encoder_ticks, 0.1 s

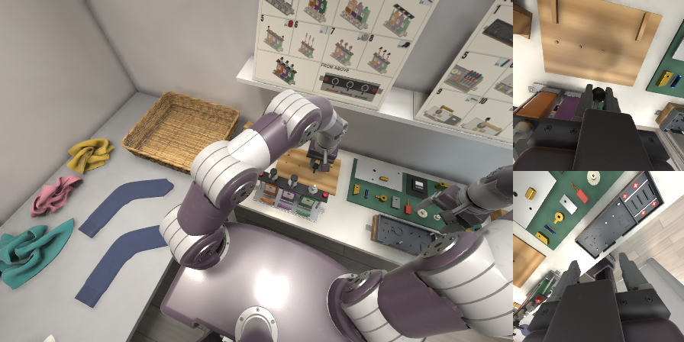R joints 33 26 7 110 1 36 -2, 376 -394 215, 0 1 -100, -53 -85 -1, 74. L joints -28 40 28 67 0 43 30, 488 -36 133, 2 0 -100, 3 -100 0, 23. Torso joints 759. Base. Camera 6 22 819, 47 19 -86, 36 -93 0
2427,2346,2130,3303,2056,2461,2030,74,1731,2508,2371,2811,2043,2536,2388,23,759,0,0,2048

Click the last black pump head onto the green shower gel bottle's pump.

2427,2346,2130,3304,2056,2460,2030,74,1709,2399,2387,2897,2044,2551,2410,12,759,0,0,2048
